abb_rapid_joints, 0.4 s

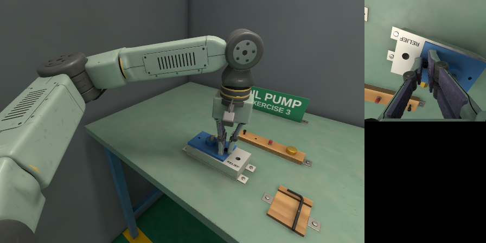R joints -23 97 78 110 79 99 105, 610 -248 63, 0 0 -100, 23 97 0, 8. Torso joints 618. Camera 221 -183 373, 85 12 -52, 13 -99 -1
MoveAbsJ [-22.7,96.9,77.9,110.1,79.5,98.8,104.5], vmax, fine, tool0;
g_MoveTo 8.3;
Set_torso [618.1];

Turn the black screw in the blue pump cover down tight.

g_MoveTo 23.3;
